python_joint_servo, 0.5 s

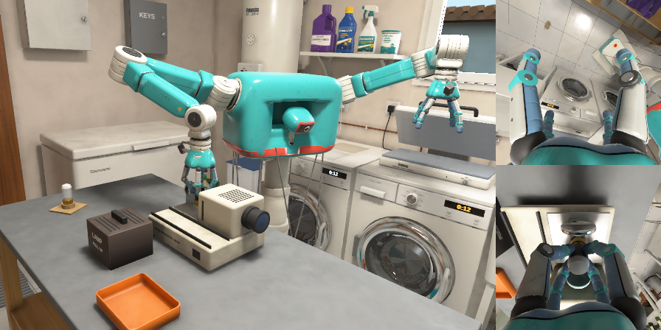R joints 60 107 -78 135 89 -65 -22, 279 -424 121, -1 0 -100, 41 91 -1, 21, tips 0 -17 122, 17 0 122, 0 18 122, -18 0 122. L joints 106 53 -84 76 -68 96 -44, 521 216 337, 0 0 -100, 0 -100 0, 126, tips 0 73 123, 73 0 123, 0 -73 123, -73 0 123. Torso joints 507. Base. Camera 1220 -737 499, -86 43 -29, 43 90 5
right.servo_j([1.043, 1.863, -1.357, 2.362, 1.558, -1.142, -0.388])
right.gripper.move(0.021)
right.move_thumb(0.000, -0.017, 0.122)
right.move_index(0.017, 0.000, 0.122)
right.move_middle(0.000, 0.018, 0.122)
right.move_ring(-0.018, 0.000, 0.122)
left.servo_j([1.857, 0.919, -1.457, 1.329, -1.190, 1.678, -0.772])
left.gripper.move(0.126)
left.move_thumb(0.000, 0.073, 0.123)
left.move_index(0.073, 0.000, 0.123)
left.move_middle(0.000, -0.073, 0.123)
left.move_ring(-0.073, 0.000, 0.123)
torso.move(0.507)
base.move(0.000, 0.000, 0.000)

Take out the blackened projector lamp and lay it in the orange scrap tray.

right.servo_j([1.148, 1.946, -1.247, 2.364, 1.749, -1.285, -0.461])
right.gripper.move(0.007)
right.move_thumb(0.000, 0.013, 0.099)
right.move_index(-0.021, 0.000, 0.085)
right.move_middle(0.000, -0.022, 0.085)
right.move_ring(0.021, 0.000, 0.086)
